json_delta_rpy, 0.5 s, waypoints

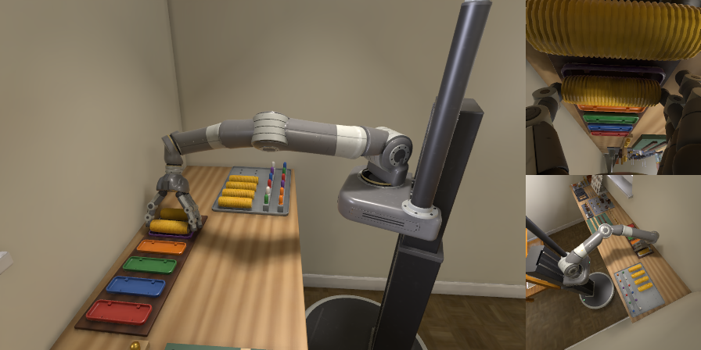R 698 334 55, -15 40 -91, -94 -35 0, 131, tips 0 -81 177, 30 94 177, 0 73 179, -30 94 176. Base. Camera 16 959 660, 41 -81 -43, -89 -45 1

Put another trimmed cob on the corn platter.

{"arm": {"position": {"x": -0.1, "y": -0.4, "z": -3.7}, "rotation": {"roll": 0.0, "pitch": -0.1, "yaw": -0.1}, "grip": 0.93, "thumb": {"thumb_x": 0.0, "thumb_y": -6.2, "thumb_z": 0.6}, "index": {"index_x": 0.0, "index_y": -0.1, "index_z": 0.1}, "middle": {"middle_x": 0.0, "middle_y": 6.3, "middle_z": 0.6}, "ring": {"ring_x": 0.0, "ring_y": -0.3, "ring_z": 0.2}}, "base": {"forward": -0.2, "left": 0.0, "turn_left": 0.0}}
